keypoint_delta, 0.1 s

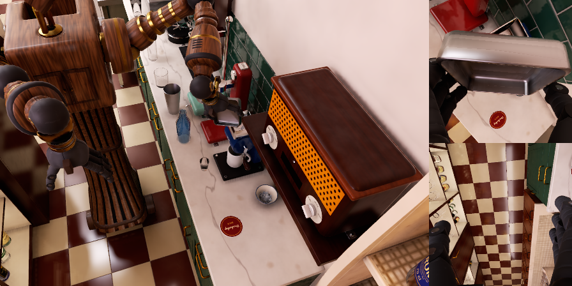R -321 734 471, 0 100 0, 95 0 32, 126, tips 0 -75 145, 23 74 147, 0 74 147, -23 74 147. L 81 893 885, 40 84 36, 90 -28 -33, 105, tips 0 63 145, 23 -60 146, 0 -60 146, -23 -52 147. Camera 1297, 3 77 63, 100 -4 0

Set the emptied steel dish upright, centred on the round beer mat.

R500500500 L492502494481514496502510462t500485502i500507501m500509501r500503500
